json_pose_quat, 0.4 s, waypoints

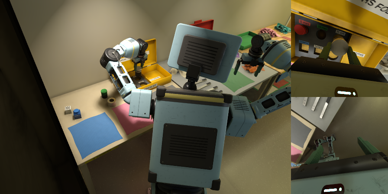R 359 -345 1111, 0 0 -100, 0 -100 0, 110. L 593 325 926, 12 10 -99, 70 -71 1, 50. Base. Camera -641 172 1742, 74 5 -67, 10 -99 4
{"right": {"position": [0.359, -0.345, 1.111], "rotation": [0.000, 1.000, 0.000, 0.000], "gripper": 0.110}, "left": {"position": [0.593, 0.325, 0.926], "rotation": [0.024, -0.922, -0.379, -0.074], "gripper": 0.050}, "base": [0.000, 0.000, 0.000]}

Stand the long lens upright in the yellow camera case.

{"left": {"position": [0.593, 0.325, 0.915], "rotation": [0.022, -0.921, -0.381, -0.074], "gripper": 0.040}}
